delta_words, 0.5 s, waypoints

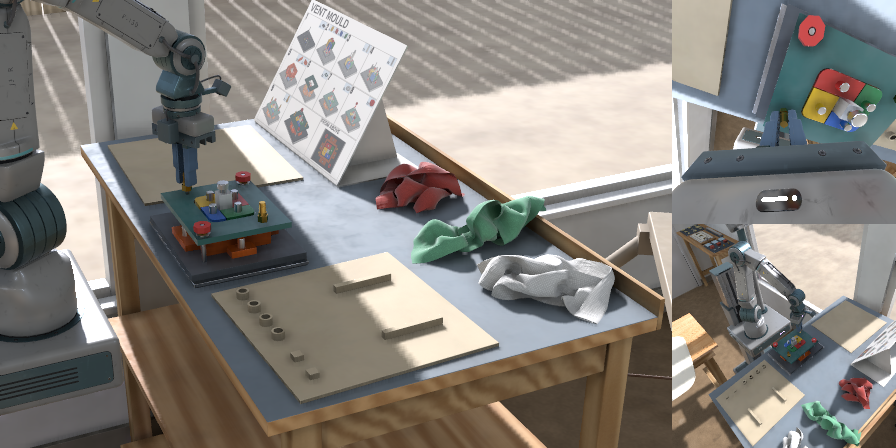R -263 722 1717, -1 100 0, 76 0 -65, 12. Base. Camera 1674, 0 43 90, 100 0 0

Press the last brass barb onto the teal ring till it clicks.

R left 1 down 8 tipaway 0 close 12 B500500500
